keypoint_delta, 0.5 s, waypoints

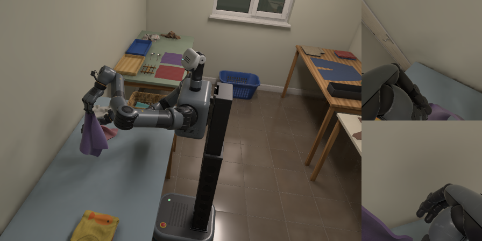R -466 1125 1413, -33 48 -81, -92 1 38, 44, tips 17 17 123, 26 76 125, 6 77 124, -15 77 121. L -421 900 1338, -14 99 8, 49 0 87, 0, tips 12 -40 122, 23 -42 122, 6 -54 127, -13 -47 121. Base. Camera 2098, 5 57 82, 100 -9 0

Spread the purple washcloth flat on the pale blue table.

R498508479492500502505499498t500506500i500498500m500499500r500497500 L500500500502500504498500496t508474488i499511494m500515492r499500500 B500500500
